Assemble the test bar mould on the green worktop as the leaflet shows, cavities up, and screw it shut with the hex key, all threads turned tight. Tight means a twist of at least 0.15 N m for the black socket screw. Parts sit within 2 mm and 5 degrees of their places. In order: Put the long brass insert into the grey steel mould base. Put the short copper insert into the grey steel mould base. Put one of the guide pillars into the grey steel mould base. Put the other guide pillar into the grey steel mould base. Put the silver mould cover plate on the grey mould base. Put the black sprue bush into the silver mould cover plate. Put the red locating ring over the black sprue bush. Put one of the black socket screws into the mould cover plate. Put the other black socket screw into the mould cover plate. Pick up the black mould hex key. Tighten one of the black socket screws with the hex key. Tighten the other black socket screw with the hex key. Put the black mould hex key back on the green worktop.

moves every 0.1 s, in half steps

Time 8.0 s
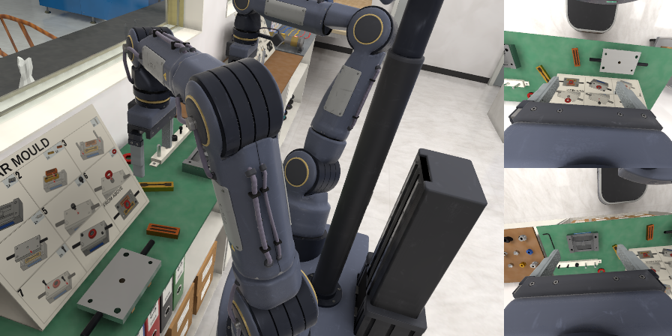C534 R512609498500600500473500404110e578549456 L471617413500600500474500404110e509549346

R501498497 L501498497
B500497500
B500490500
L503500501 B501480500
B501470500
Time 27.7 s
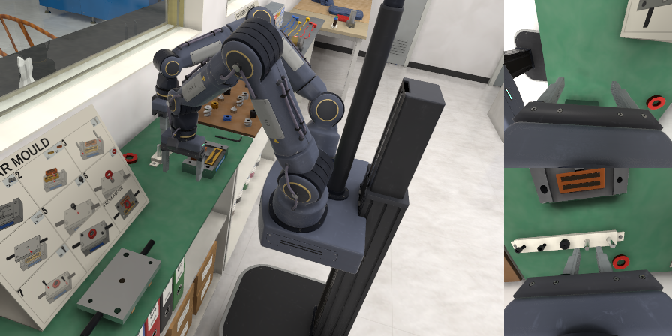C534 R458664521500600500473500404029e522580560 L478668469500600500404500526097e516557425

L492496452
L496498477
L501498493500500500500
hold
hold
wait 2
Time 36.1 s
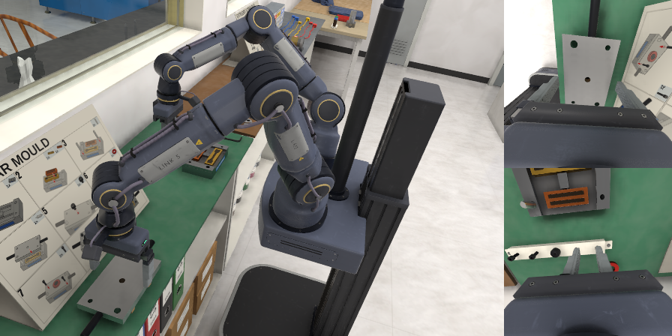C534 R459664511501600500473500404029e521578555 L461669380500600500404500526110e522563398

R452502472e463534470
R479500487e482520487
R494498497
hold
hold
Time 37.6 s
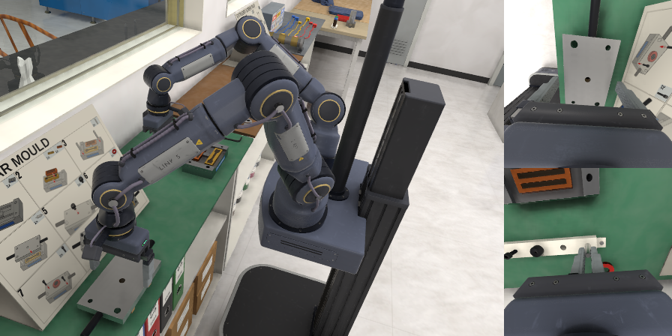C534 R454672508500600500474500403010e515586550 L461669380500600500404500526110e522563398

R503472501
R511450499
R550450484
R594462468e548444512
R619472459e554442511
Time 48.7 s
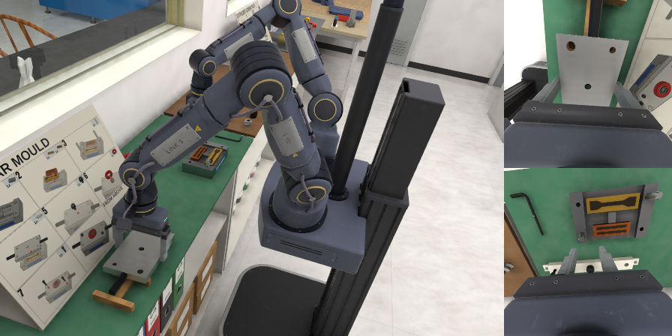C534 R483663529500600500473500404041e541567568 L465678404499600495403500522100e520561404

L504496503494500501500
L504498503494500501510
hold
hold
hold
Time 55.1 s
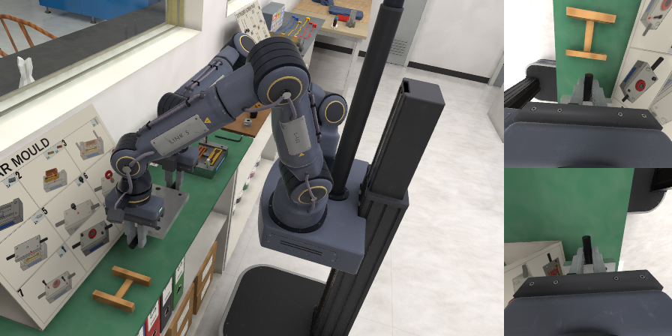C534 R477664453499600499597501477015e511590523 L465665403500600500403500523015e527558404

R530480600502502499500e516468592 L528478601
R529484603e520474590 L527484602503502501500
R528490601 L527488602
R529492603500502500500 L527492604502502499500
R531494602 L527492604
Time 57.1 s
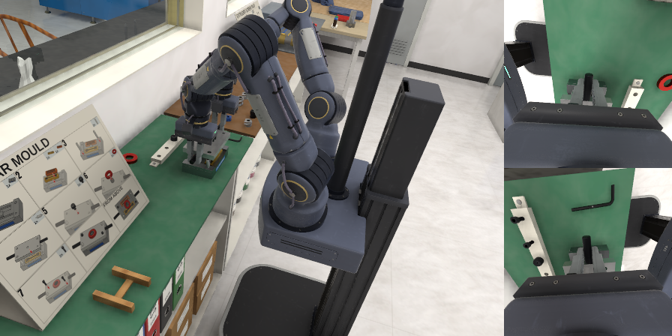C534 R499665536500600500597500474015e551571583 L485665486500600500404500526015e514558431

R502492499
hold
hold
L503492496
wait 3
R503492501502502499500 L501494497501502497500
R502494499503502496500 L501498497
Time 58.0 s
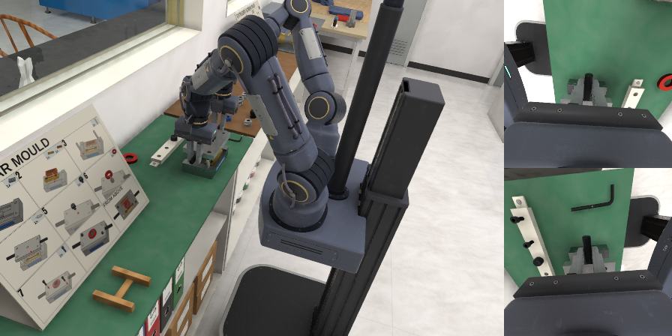C534 R499665536500600500596500473015e551571583 L485665486501600501404501527015e513558431

R502498499 L502502495501500497500
R502500499 L503504496501500497500
R503502501 L503504496
R503504501 L503504496
R503504501 L503504496
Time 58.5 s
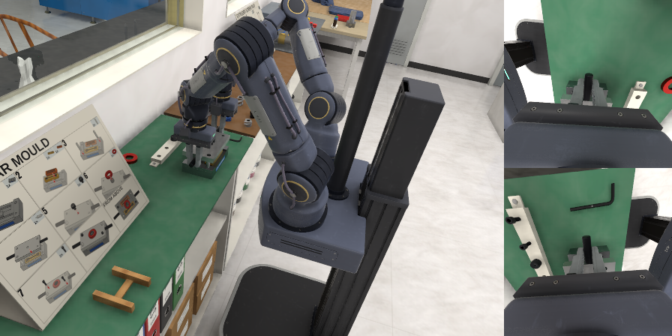C534 R499667536502600500596499473015e549572583 L485668486502600501404502527015e512559431

R501504502 L503504496
R501504502 L503504496
R503502501 L503504496
R503502501 L503504496
R503504501 L501504497
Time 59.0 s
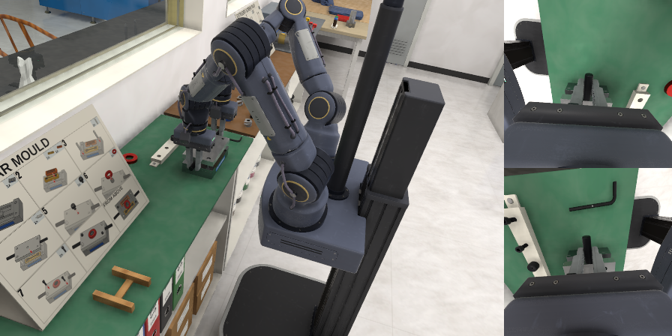C534 R499670536502600500596499474015e547573583 L485671486502600501404502527015e510560432

R501504502e492514507 L501504497
R501504502e492514507 L502504499
R503504501e494508501 L504504498
R503502501e495504498 L503504496
R503502501e495504498 L503504496
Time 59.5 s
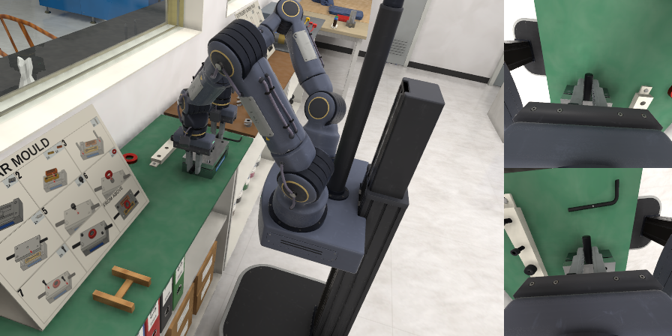C534 R499673536501600500596499474015e546576584 L485674486502600501404502526015e509561434

R503504501e495504498 L503504496
R503502501e495504498 L503502496
Re495504498
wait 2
R502492499500500500500 L502492499
hold
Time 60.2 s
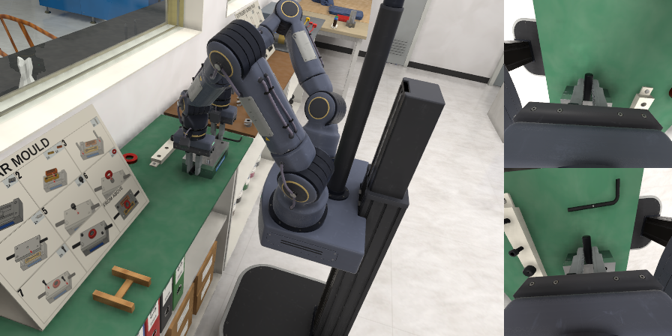C534 R498674536502600500596499474015e545576584 L485675486502600501404502526015e508562434

hold
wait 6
R502498499500500500519 L502498499500500500519
hold
L502498499
hold
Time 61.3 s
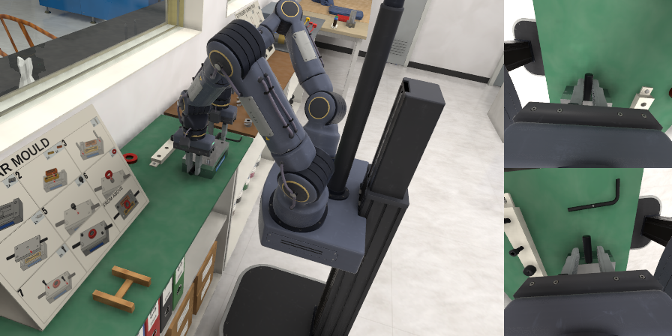C534 R498674536501600500596499474034e545576584 L485675486502600501404502526015e508561434

hold
hold
hold
hold
hold
hold
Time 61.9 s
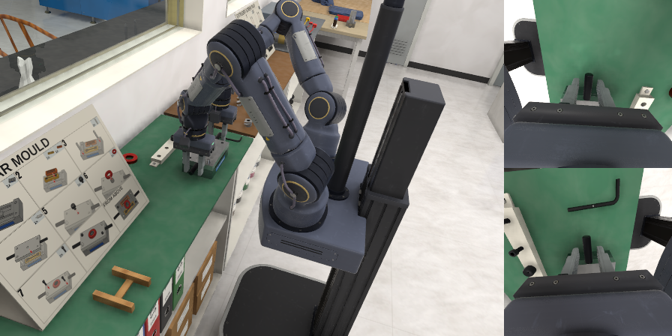C534 R499674536502600500596498474034e545576584 L485675486502600501404502527034e508562434

R502486499 L502488499
R503466501500502500500 L503468496498500501500
R491456500501524502500 L480460504498488501500
R474458498501560502500 L438470520498466501500
R443468497502584499508 L402486534498456501500
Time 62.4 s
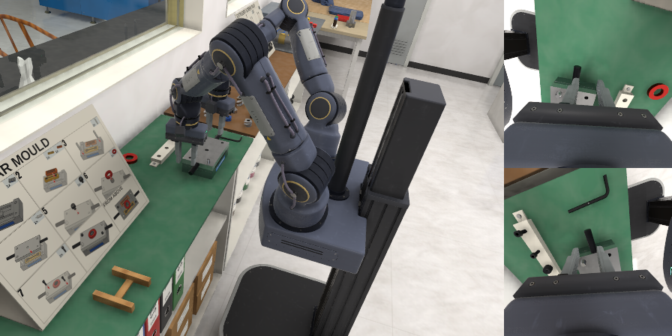C534 R495665536501600500584499446034e548572582 L476668489502600500401502511034e509561434

R409482497500592500500e447514474 L385496540498458501500
R392494498501594502500e432528471 L381500541498462501534
R393500497501594502500e430530463 L383502540500462500500
R404508496501594502500e435530461 L383506540499460503500
R423522497501592502500e444528465 L386516538499458503500
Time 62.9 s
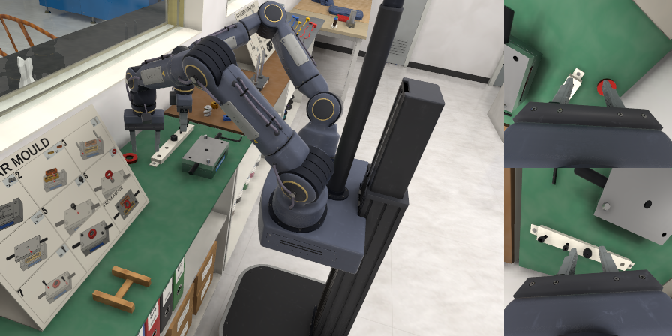C534 R467666535501600500511500401042e532578573 L443669500502600499404501473064e495575448

R449530498501580502500 L410526531499460503500
R477528499499558503500 L446536518499464503500
R495520498499538503500 L474530510500472504500
L493512504
R502500499 L500500500501498502500
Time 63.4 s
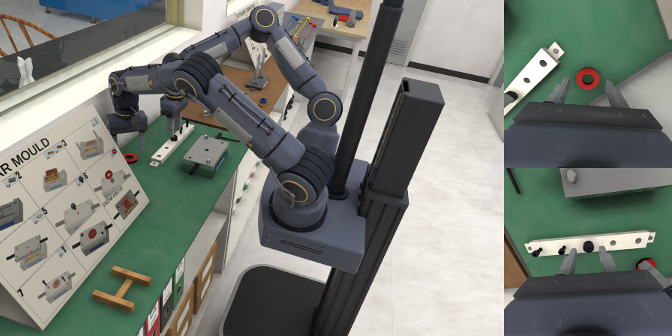C534 R462671535500600500473500404042e526581568 L432675504501600499413500451068e488587458

hold
hold
R502510499 L502512499
R503522496501500502500 L502526499501500502500
R503528496 L502532499
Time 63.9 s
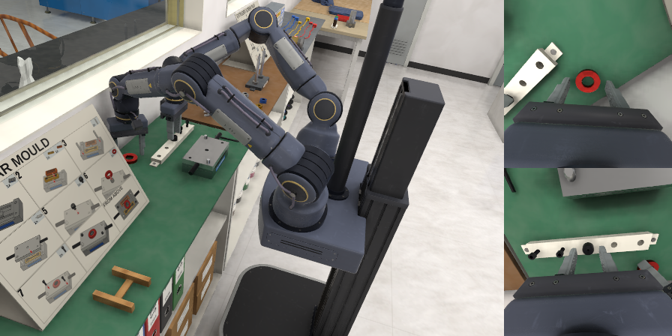C534 R462675535500600500473500404042e525582568 L432679504500600500413500451068e487588458

R502524499500500500460 L502526499502500499460
R503514501500500500460 L502514499502500499460
R502502499500500500460 L502504499501500502460
R502498499500500500466
hold
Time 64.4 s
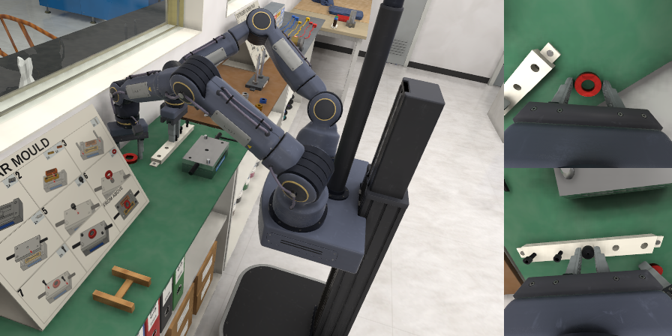C534 R462677535500600500473500404023e524583568 L432682504500600500413500451050e487590458

L502500499499500498460
L502500499500500500490
L502500499500500500490
R502494499 L502496499500500500490
R502474499 L504480498
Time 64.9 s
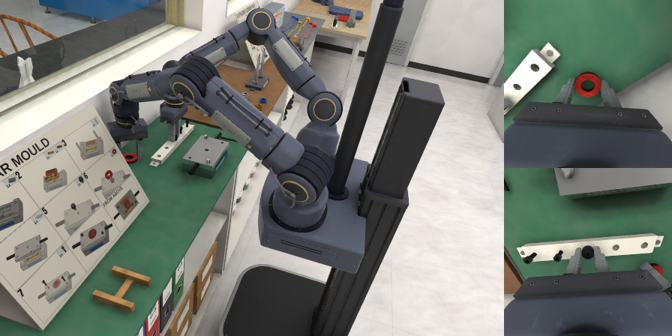C534 R462677535500600500473500404023e524583568 L432682504500600500413500451049e486590458

R508450493 L510462492
R536440473 L525444475
R568442449e540454494 L542436456
R589454433e543454490 L554440445
R594470430e539458483 L555452442
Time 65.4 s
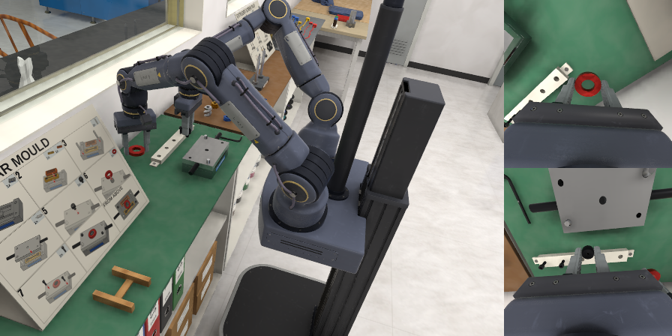C534 R474664526500600500473500404023e533572566 L440669496500600500413500451049e494576449

R591480429e533462482 L545466453
R581486439e526472481 L530478467
R555498458e513484486 L516488484
R531510478e501496493
R512516493e492504498
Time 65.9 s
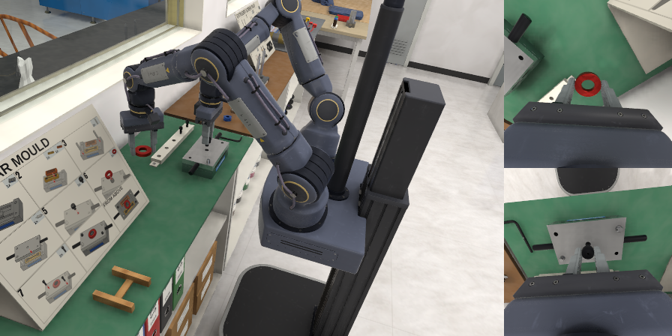C534 R492662512500600500473500404023e539565562 L447663488500600500413500451049e500569442

R504516498
R502510499
hold
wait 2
R503500501
R503502501
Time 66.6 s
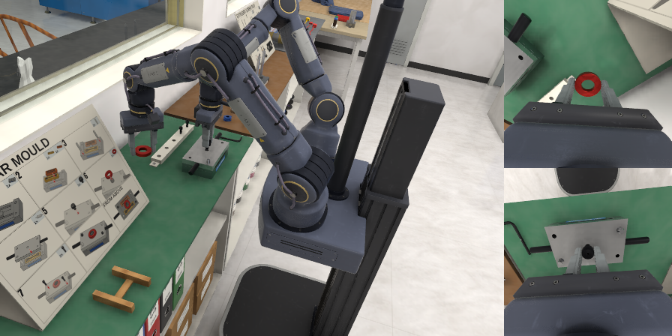C534 R492665512500600500473500404023e538566562 L447663488500600500413500451049e500569442

R502506499
R502508499
R502508499
R501508502
R503510501
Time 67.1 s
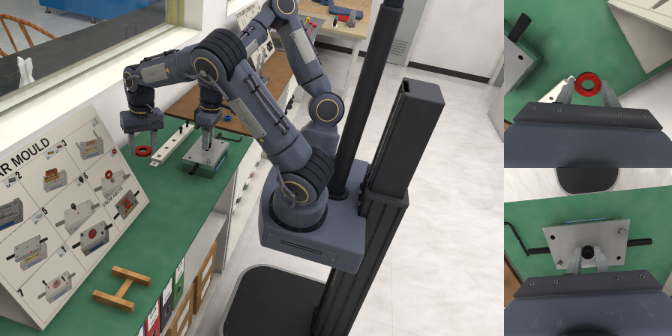C534 R492667512500600500473500404023e537567562 L447663488500600500413500451049e500569442

R502510499
R502510499
R502510499
hold
hold
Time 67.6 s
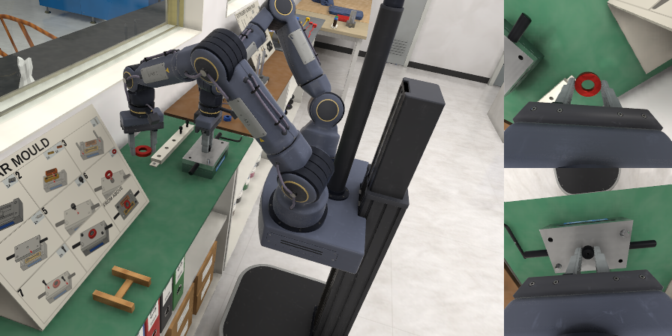C534 R492669512500600500473500404023e535568561 L447663488500600500413500451049e500569442

R503500501501500502513
hold
R503500501500500500500
hold
hold
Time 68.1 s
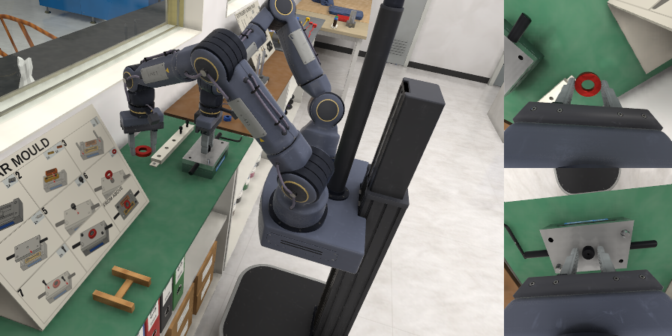C534 R492670512500600500473500404036e535568561 L447663488500600500413500451049e500569442

hold
R502496499
R502480499500496500500
R499466503500488500500
R490468524500464500500
R479478548500436500494 L507498501
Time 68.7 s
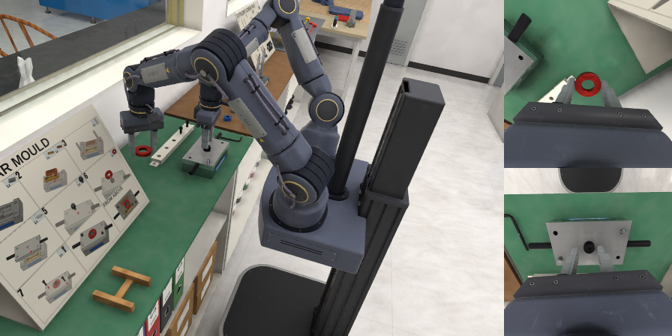C534 R491664514500600500486500401036e538567563 L447663488500600500413500451049e500569442

R466488578500428500500e510524556 L525496512
R457494597500434500500e510530559 L550494525
R456498607500428500500e509532557 L582492541
R455498605501422502500e506534552 L605490554
R454500603501424502500e501538547 L614488558
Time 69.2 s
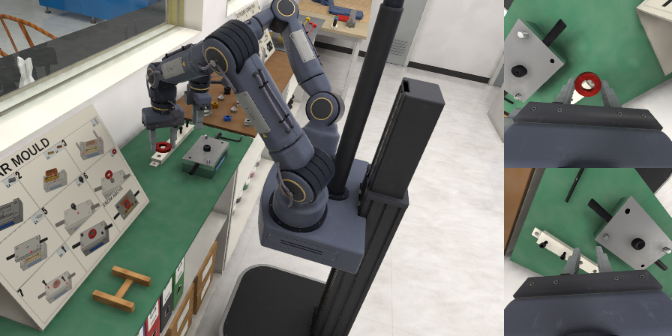C534 R481663537500600499546499411030e541574578 L460662495500600500413500451049e506563445

R454504603503426501500e496544543 L620490560499500498500
R460512588503426501500 L612494555
R468518570501426502500 L600498550
R482518542501440502500 L572504536
R494514515501460502500 L539512517
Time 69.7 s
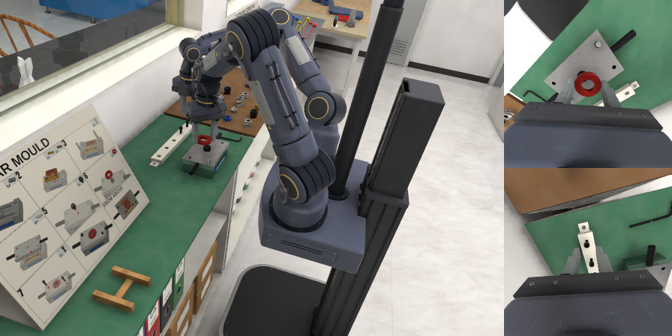C534 R470666560500600499592499460030e540585588 L489661511500600499413500451049e516559452

R498508501503478501500 L516518505
L504516500
R501498497500500500500 L501510497
hold
hold
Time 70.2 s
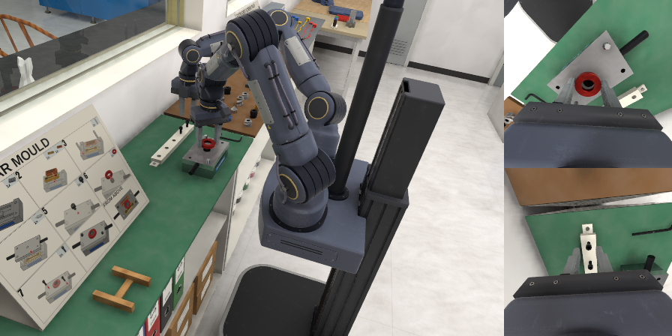C534 R469668561500600500596500473030e539586588 L492665512500600500413500451049e515559454

hold
hold
hold
R503498496
R502498495
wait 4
L501500497
L500504496
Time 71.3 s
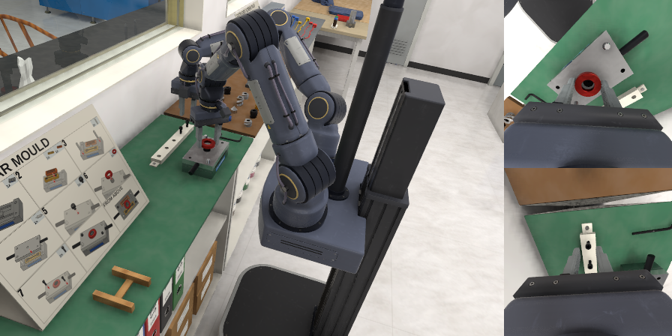C534 R469668561500600500596500473030e539586588 L492665512500600500413500451049e515559454

L501508497
L502508499
L502508499
L501508497
L501510497
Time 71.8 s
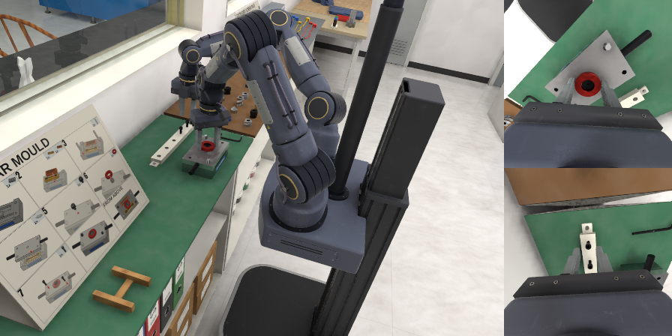C534 R469668561500600500596500473030e539586588 L492667512500600500413500451049e514560455

L501510497
L501508497
L502506499
L502502499
hold
hold
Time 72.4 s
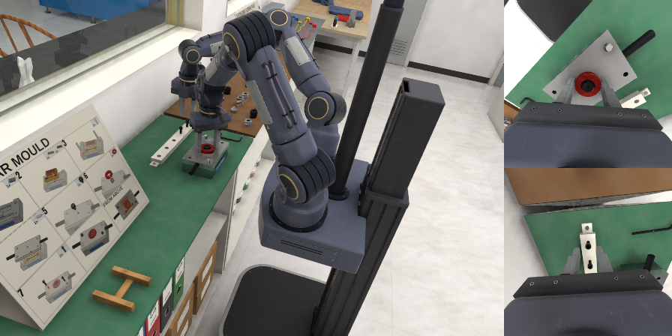C534 R469667561500600500596500473030e539586588 L492670512500600499413500451049e514561456

R502512499
R504524498
R504528498
R502522499500500500470 L502500499500500500512
R502514499
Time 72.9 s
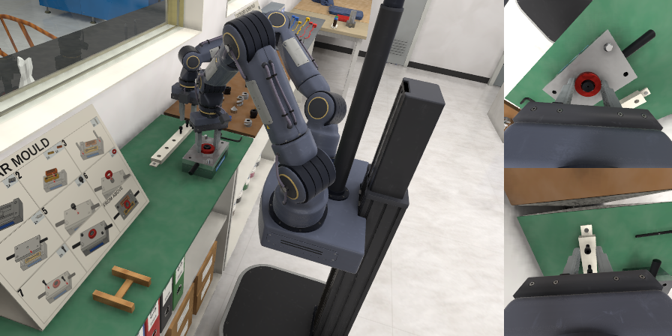C534 R469673561500600500596500473030e538588589 L492670512500600499413500451049e514561456

hold
hold
L501500497
hold
R502494499 L501496497
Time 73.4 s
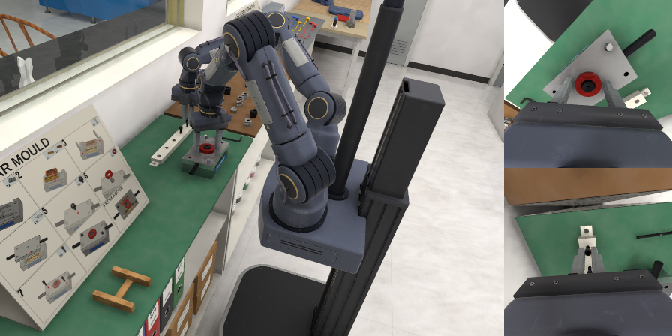C534 R470674561500600499596500473011e538588589 L492670512500600499413500451061e514561456

R502472499 L500478496
R503450496501492502500 L497456490
R514452483501460502500e513488502 L482448460
R530468467502426499500e514496508 L466452425
R553476443502412499500e522488506 L455470402
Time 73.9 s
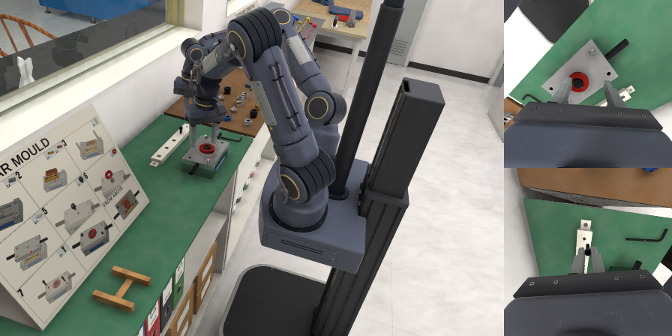C534 R473665558500600500600500502011e541585589 L488660504500600500413500451061e517557446

R573472421500410500500e528478501 L450490393
R580474417500410500500e525480500 L449504391501500502500
R576478422499410498500e516488500 L455510402
R578480418499410498500e510490497 L468520429
R582482413499412498500e502492495 L481526458
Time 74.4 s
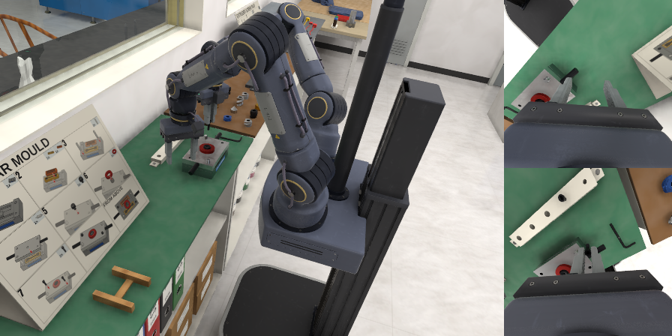C534 R493659537500600500563500577011e548579589 L476661478500600500413500451061e518556430

R567488431499418498500e492502498 L493516483
R546496452499420498500e486512503 L499506494
R523504476499444498500e487516505
R510510490500468500500e489516506
R504514498500486500500
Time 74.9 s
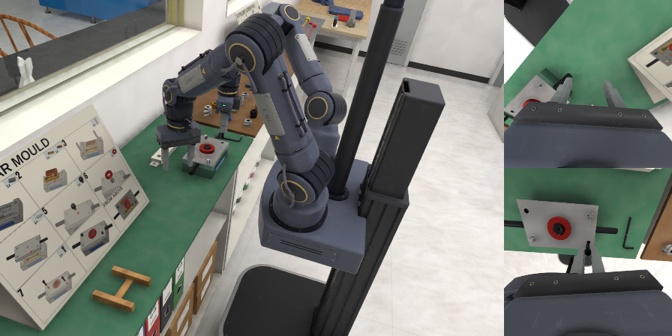C534 R504658526500600500509500600011e545582589 L474664475500600500413500451061e517557430

R503516501
R502510499
hold
hold
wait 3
R501500502
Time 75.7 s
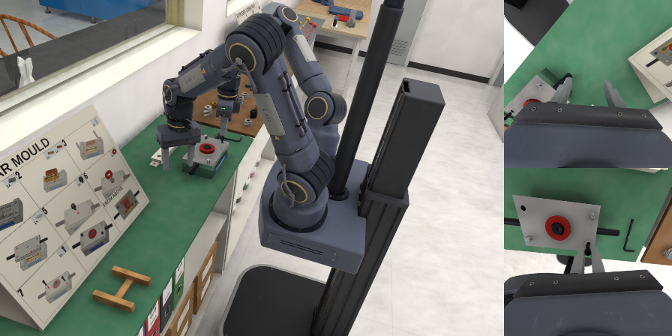C534 R504661526500600500507500600011e544583589 L474664475500600500413500451061e517557430

hold
hold
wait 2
R502500499503500501500
R503504501
R503508501
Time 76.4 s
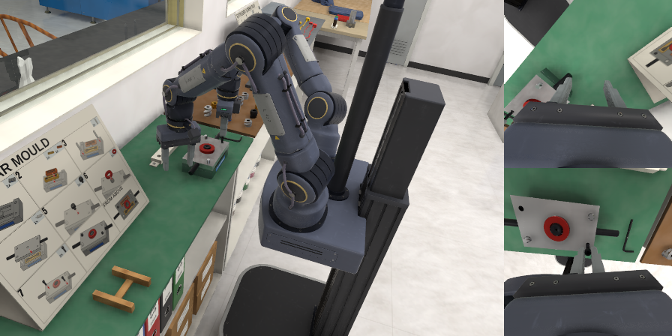C534 R504662526500600501507499600011e544583589 L474664475500600500413500451061e517557430

R502510499
R502510499
R502510499
R502510499
R502510499
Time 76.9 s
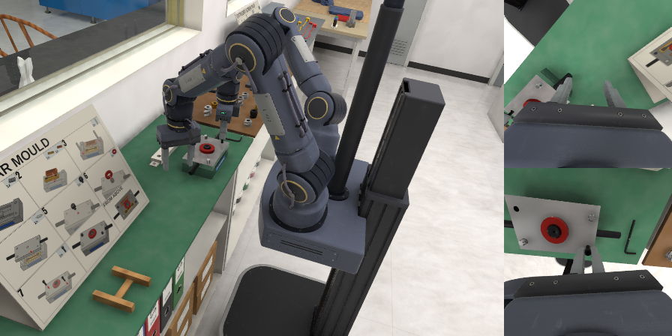C534 R503664526500600501507499600011e543584589 L474664475500600500413500451061e517557430

R502510499
R502510499
R502510499
R502510499
R502510499
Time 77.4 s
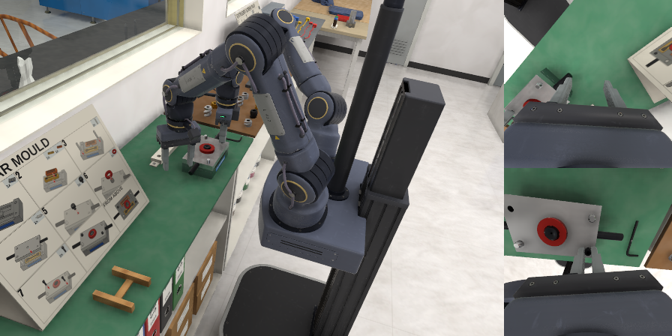C534 R503668526500600501507499600011e541585589 L474664475500600500413500451061e517557430

R502508499501524502500
R502502499501568502500
R502500499500598500500e505474484
R502500499500610500500
R502500499500608500500
